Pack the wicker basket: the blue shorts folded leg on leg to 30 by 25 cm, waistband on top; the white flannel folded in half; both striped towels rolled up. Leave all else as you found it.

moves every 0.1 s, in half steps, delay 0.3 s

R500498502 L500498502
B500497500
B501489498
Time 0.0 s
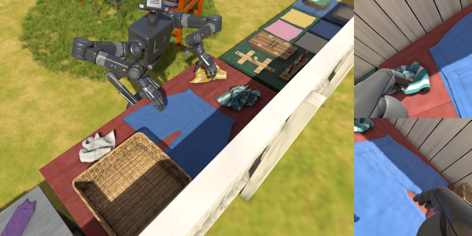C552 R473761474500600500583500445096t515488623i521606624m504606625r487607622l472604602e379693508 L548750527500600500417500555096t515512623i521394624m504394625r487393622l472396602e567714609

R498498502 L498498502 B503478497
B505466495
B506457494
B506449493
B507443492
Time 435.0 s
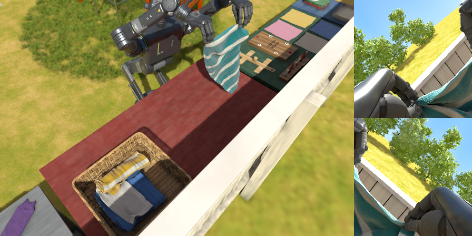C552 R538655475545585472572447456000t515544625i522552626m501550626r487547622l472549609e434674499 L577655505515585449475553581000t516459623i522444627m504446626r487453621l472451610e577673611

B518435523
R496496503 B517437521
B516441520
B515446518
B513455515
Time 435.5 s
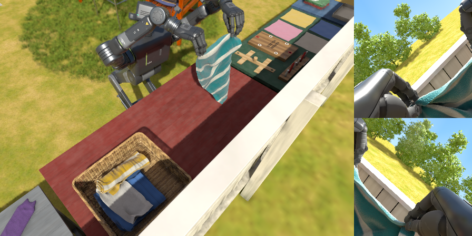C552 R528656453547585476576447461000t515544625i522552626m501550626r487547622l472549609e423674470 L565655486519585450469553579000t516459623i522444626m504446626r487453621l472451610e557673593

B510464512
B506476509
B503487505
hold
hold
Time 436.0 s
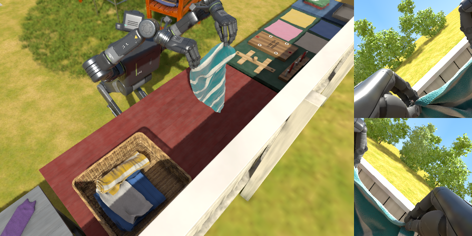C552 R521656434549585479578447466000t515544625i522552626m501550626r487547622l472549609e416674446 L555656469523585452464553577000t516459623i522444626m504446626r487453621l472451610e542673576

hold
hold
hold
hold
hold
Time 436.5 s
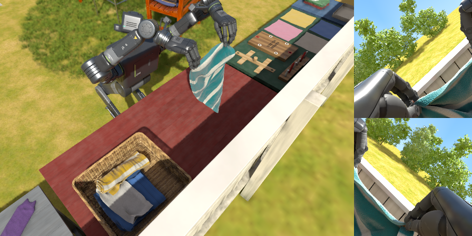C552 R521655434549585479578447467000t515544625i522552626m501550626r487547622l472549609e415674443 L555655469523585452464553576000t516459623i522444626m504446626r487453621l472451610e540673575

hold
hold
hold
hold
hold
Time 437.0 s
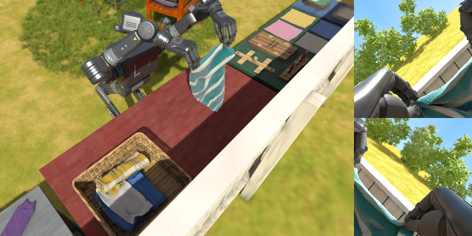C552 R521655433549585479578447467000t515544625i522552626m501550626r487547622l472549609e415674443 L555655468523585452464553577000t516459623i522444626m504446626r487453621l472451610e540673574

hold
hold
hold
hold
hold
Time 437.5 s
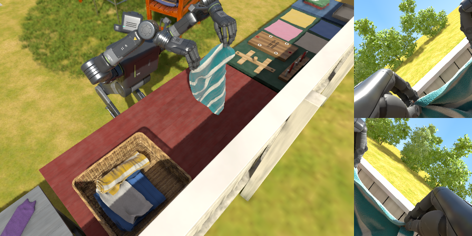C552 R521655433549585479578447467000t515544625i522552626m501550626r487547622l472549609e415674443 L555655468523585452464553576000t516459623i522444626m504446626r487453621l472451610e540673574

hold
hold
hold
hold
hold
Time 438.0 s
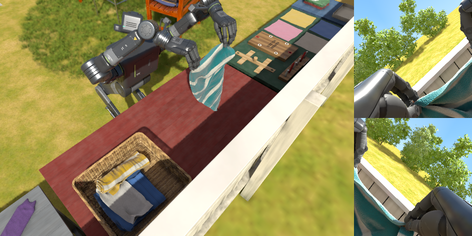C552 R521655433549585479578447467000t515544625i522552626m501550626r487547622l472549609e415674443 L555655468523585452464553576000t516459623i522444626m504446626r487453621l472451610e540673574

hold
hold
hold
hold
hold
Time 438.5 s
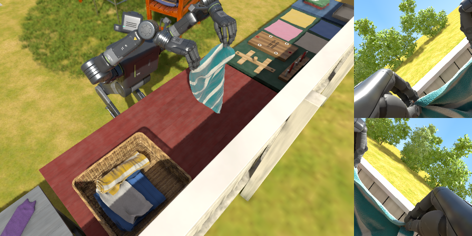C552 R521655433549585479578447467000t515544625i522552626m501550626r487547622l472549609e415674443 L555655468523585452464553576000t516459623i522444626m504446626r487453621l472451610e540673574

hold
R503506495 L503506495
R510516488 L512516488
R523532478500500498500 L523532478
R530544471 L530544473498500498500
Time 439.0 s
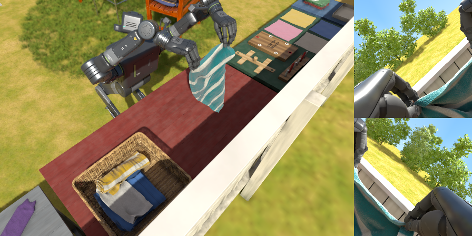C552 R521655433549585479578447467000t515544625i522552626m501550626r487547622l472549609e415674443 L555655468523585452464553576000t516459623i522444626m504446626r487453621l472451610e540673574

R533554468498502498500 L533554470
R531558468497502496500 L533558470498498498500
R528560473e505526481 L530560473e519524493
R524562474e503526481 L526560475498498498500e518524497
R521562478499502496500e501524482 L521560478496500499500e518524501
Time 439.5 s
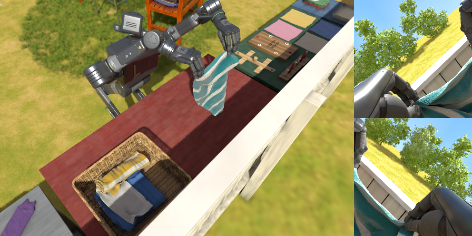C552 R527664428549584479578446467000t515544625i522552626m501550626r487547622l472549609e417678440 L561664463523584451464554576000t516459623i522444626m504446626r487453621l472451610e544678572

R517564483e499528480 L517564483
R514566486497500496500e497528480 L514566486
R512570488 L512570488498500498500
R511572490 L511570490
R509572490500500498500 L509574492498500498500
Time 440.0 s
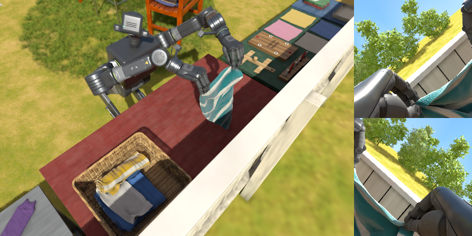C552 R533679421551583477576444466000t515544625i522552626m501550626r487547622l472549609e417684435 L567679457524583450464556575000t516459623i522444626m504446626r487453621l472451610e548683572

R507574493499500496500 L507572495e517528507
R507576493 L507576493498500500500e517530505
R503574495 L505574495498500498500e517532505
R502574498500500498500 L502574498e517534503
R498572502 L498574502e515532508
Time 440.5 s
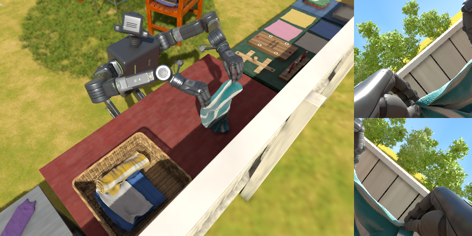C552 R536697418553582477575442467000t515544625i522552626m501550626r487547622l472549609e416692430 L570697454525582449464557574000t516459623i522444626m504446626r487453621l472451610e553691573

R497570505 L495572505
R491570510500500502500 L491570510
R486572513e490530488 L486572513500500502500
R483568517 L483570517
R479568520500500502500 L479572520502500502500
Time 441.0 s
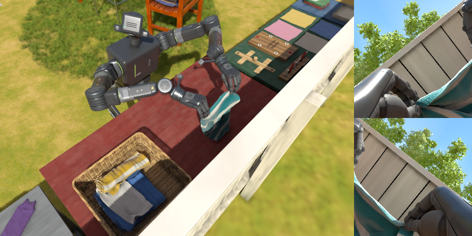C552 R537714418554581476574441467000t515544625i522552626m501550626r487547622l472549609e415700426 L571715453526581448465558573000t516459623i522444626m504446626r487453621l472451610e557698575

R477568522 L478570524e513532514
R476568524 L476568524
R474568525500500502500e484532490 L474568525502500502500
R474562527 L474566527
R472560527500500502500 L472564527
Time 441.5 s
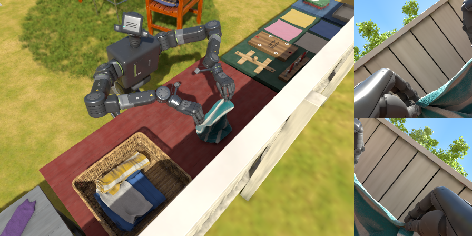C552 R533732421552582477575443467000t515544625i522552626m501550626r487547622l472549609e412708423 L567732457525582448464557574000t516459623i522444626m504446626r487453621l472451610e560707578

R472564529 L472566529502500500500
R474558527502500502500 L472564527
R472556529 L470562529502500502500
R469554532500500502500 L469560532
R466554536e487528496 L465556534e502532512
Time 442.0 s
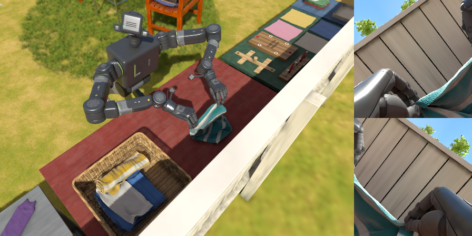C552 R526749428551583477575444466000t515544625i522552626m501550626r487547622l472549609e408718421 L560750463525583450464556574000t516459623i522444626m504446626r487453621l472451610e562718582

R463552535500500502500e486526498 L464556537e502530514
R462552537e486528498 L462556537502500500500
R460548539e486530498 L460556537
R460548539 L460552539
R460546539500500502500 L460552541
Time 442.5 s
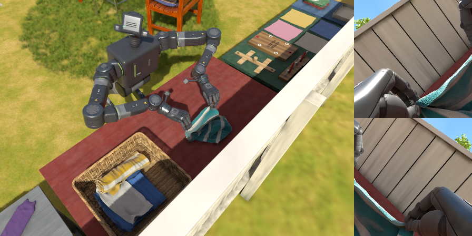C552 R518762435550583477576445466000t515544625i522552626m501550626r487547622l472549609e404725420 L553765471524583450463555575000t516459623i522444626m504446626r487453621l472451610e563726586

R460544541 L460550541
R460540541 L458550540
R458538542 L458548542e498530512
R458536540 L458546542
R460532539e492522503 L462540539
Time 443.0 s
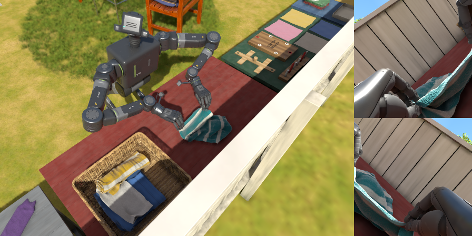C552 R510773444550584477577445466000t515544625i522552626m501550626r487547622l472549609e402731420 L544777479524584451463555575000t516459623i522444626m504446626r487453621l472451610e563734589

R469526532e494518501 L467532532
R478516524e496512501 L475520522
R488508514e498508498 L486512513
R495500505
hold
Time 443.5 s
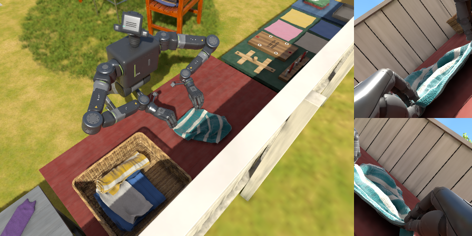C552 R501781452550584477576445466000t515544625i522552626m501550626r487547622l472549609e399738420 L535787488524584451463555575000t516459623i522444626m504446626r487453621l472451610e562741591

hold
hold
hold
L500498502
hold
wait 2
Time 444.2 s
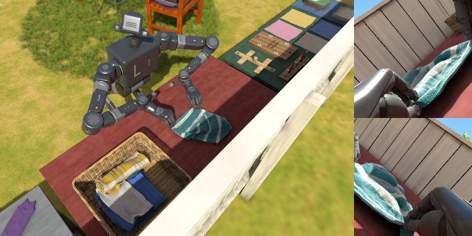C552 R499783454550584478577446466000t515544625i522552626m501550626r487547622l472549609e399739420 L533789489524584451463555575000t516459623i522444626m504446626r487453621l472451610e562743591

Lt503470485i498520491m501510495r500498501l500498500
Lt501487494i499507496m500500498r500491501l499492501
L498498502498500500500t500508500i501492499m500489499r500480502l499479501
Lt500516501i502485500m501488499r500482500l500478500
L499498504498500498500t499519502i500488499m501487500r501488499l502487499
L498498502496500499500i500493499r500494499
L498498502496500499500t500504500i500500499m500497500l501500499
L498498502496500499500t500499500m500501500r500499500
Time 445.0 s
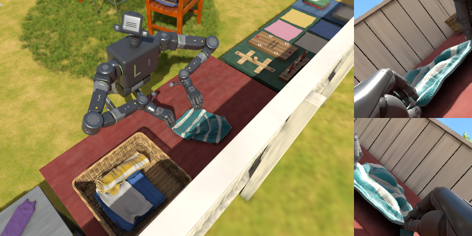C552 R499783454550584477577446466000t515544625i522552626m501550626r487547622l472549609e399739420 L533789490524583450463555575014t516465623i521436626m504437625r487436623l471433611e562743592

L498498502
L498498502498500498500
L498498502498500498500
hold
hold
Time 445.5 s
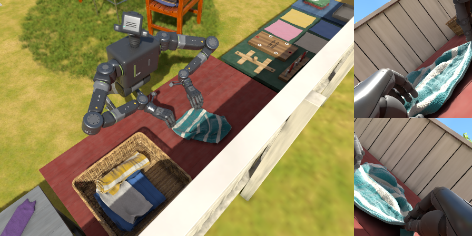C552 R499783454550584477577446466000t515544625i522552626m501550626r487547622l472549609e399739420 L533789490525582448464558573030t515476624i521431625m504431625r487430622l473429609e561744592

hold
L496494501504498501500
L492488501511498504500
L488482500518496509500
L486482500527494514500
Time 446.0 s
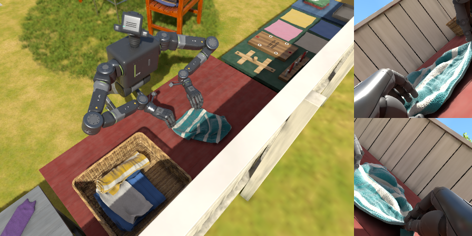C552 R499782454550584477577446466000t515544625i522552626m501550626r487547622l472549609e399739420 L533789490526581448464558573029t515475624i521431625m504431625r488431622l473429609e561745593

L484484501531494515500e507454458
L484486501533494517500e507448456
L484492501533492517500
L482500499534490519500
L484504499534490519500
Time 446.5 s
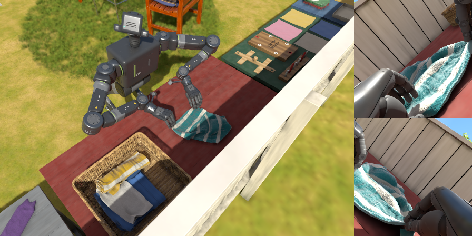C552 R499782454550584477577446466000t515544625i522552626m501550626r487547622l472549609e399739420 L530786490519591464457540581029t515475624i521431625m504431625r488431622l473429609e563738587

L486508498532490519500
L488514500527492516500
L490522502520494513500
L492524503513498508500
L496520503509498507500e498500488
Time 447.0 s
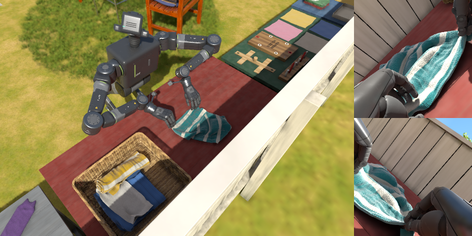C552 R499783454550584477577446466000t515544625i522552626m501550626r487547622l472549609e399739420 L526787491506599491446511584029t515475624i521431625m504431625r488431622l473429609e563730576

hold
L498502500
L498502502i500500501
Lm500499501
hold
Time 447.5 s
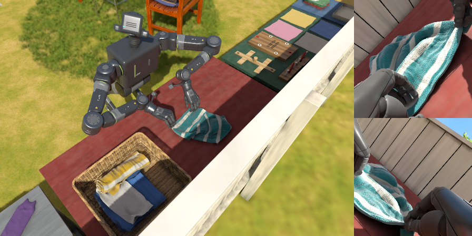C552 R499782454550584477577446466000t515544625i522552626m501550626r487547622l472549609e399739420 L525791491500600500444500583029t515475624i521431625m504431625r488431622l473429609e563730571

R498498502 L497502505
R499498504502500502500 L493502507
R497500507503500506500 L488502512
R493498509504500510500 L483502519
R492498512504500512500 L480502524
R492496512506500511500 L476502526
R492498512506500511500 L476502526
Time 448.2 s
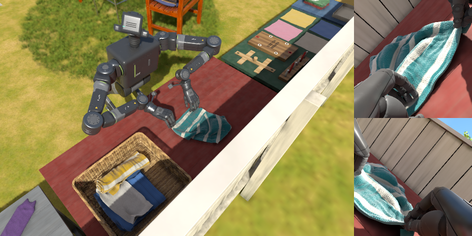C552 R499783454548585479578448465000t515544625i522552626m501550626r487547622l472549609e400738420 L524791492500600500444500583030t515475624i521431626m504430625r488431622l473429609e563730571

R492498512506500511500 L474502527i500501499m500501500
R494500511504500513500 L474502525
R493500509504500513500 L476502524
R493498507504500512500 L479502522
R495498507503500508500 L485502519i499501500e500496498
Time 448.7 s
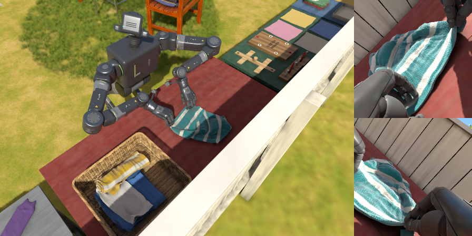C552 R497783457540590482582456463000t515544625i522552626m501550626r487547622l472549609e401736420 L519791497500600500444501583030t515475624i521431626m504430626r488431622l473429609e563731572

R497498507503500504500 L488502512e499496496
hold
hold
hold
Li501501500
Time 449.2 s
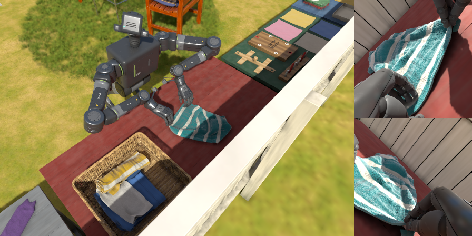C552 R495783458533593485585464462000t515545625i522552626m501550626r487547622l472549609e403734420 L515791501500600500444500583029t515475624i520431625m504431625r488431622l473429609e562731571

hold
hold
Li500501500
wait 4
Li500501501m499500500
hold
hold
L499502504
Lm501500500
Li500501499
Lm501499500
hold
hold
Lm500499501
hold
hold
Li500501500
hold
Lt500501500i500499500m500498501r500499500l500499500
L498498502t500507500i501493500m500492501r500493500l500493500
L498494502i501491500m500490501r500493500l500493500
L502486502500498498500i500491500m500490500
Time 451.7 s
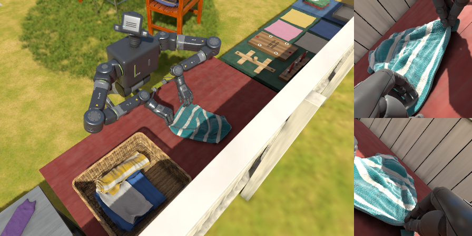C552 R495783458533593485585464462000t515545625i522552626m501550626r487547622l472549609e403734420 L515791501500600500444500583029t515475624i521431625m504431625r488431622l473429609e562731571

L504480501498498498500i500494500m500493500
L509480503496496499500i499500500m500499499
L513486506495494497500i500502500m500503500
L519494507495492497500i500503500
L524496510495492495500
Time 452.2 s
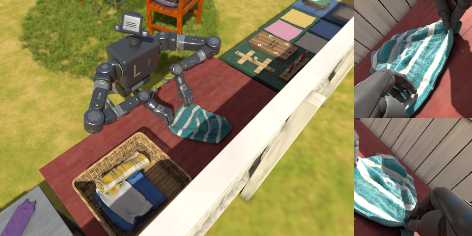C552 R495783458533593485585464462000t515545625i522552626m501550626r487547622l472549609e403734420 L515789501501600499443501582047t515482624i521421625m504420626r488424622l473422609e562730571

L524500508495492497500m500501500
L517500507495492497500
L511508504495494497500
L507516503495496497500
L504520501498498498500
